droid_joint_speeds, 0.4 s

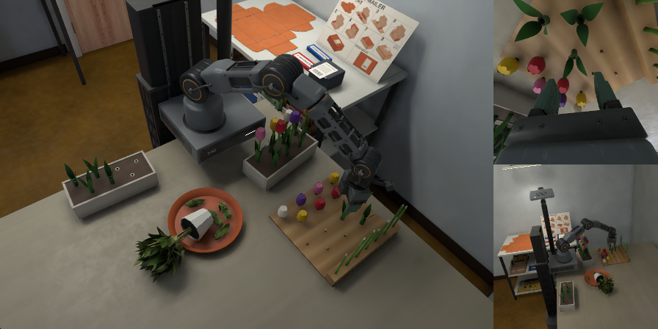R joints -20 56 68 0 57 -41, 602 201 128, -1 0 -100, 87 -49 -1, 57. Torso joints 516. Base. Camera 895 -476 1058, -49 41 -77, 59 81 5

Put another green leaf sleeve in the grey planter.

[0.00, 0.09, -0.04, 0.00, -0.05, -0.02, 0.39, 0.000, 0.000, 0.000, 0.000]
